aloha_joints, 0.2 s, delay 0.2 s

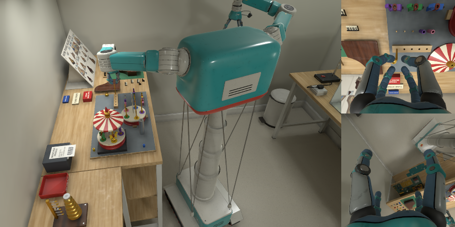R joints 69 75 -50 101 -83 102 132, 447 -371 380, 0 0 -100, 0 100 0, 126, tips 0 -73 123, 72 0 123, 0 72 123, -72 0 123. L joints 59 57 -68 64 -95 75 -132, 536 424 138, -1 -1 -100, -87 -49 1, 23, tips 0 18 123, 19 0 123, 0 -18 123, -19 0 123. Torso joints 631. Base. Camera -811 673 1010, 68 -33 -65, -42 -91 2
[1.028, 0.988, -1.193, 1.123, -1.655, 1.305, -2.305, 0.18, 0.000, 0.018, 0.123, 0.019, 0.000, 0.123, 0.000, -0.018, 0.123, -0.019, 0.000, 0.123, 1.205, 1.316, -0.872, 1.760, -1.454, 1.787, 2.297, 1.00, 0.000, -0.073, 0.123, 0.072, 0.000, 0.123, 0.000, 0.072, 0.123, -0.072, 0.000, 0.123, 0.631, 0.000, 0.000, 0.000]

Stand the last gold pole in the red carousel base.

[1.028, 0.957, -1.200, 1.068, -1.662, 1.293, -2.326, 0.19, 0.000, 0.019, 0.123, 0.019, 0.000, 0.123, 0.000, -0.019, 0.123, -0.019, 0.000, 0.123, 1.205, 1.315, -0.873, 1.759, -1.454, 1.787, 2.296, 1.00, 0.000, -0.073, 0.123, 0.072, 0.000, 0.123, 0.000, 0.072, 0.123, -0.072, 0.000, 0.123, 0.631, 0.000, 0.000, 0.000]
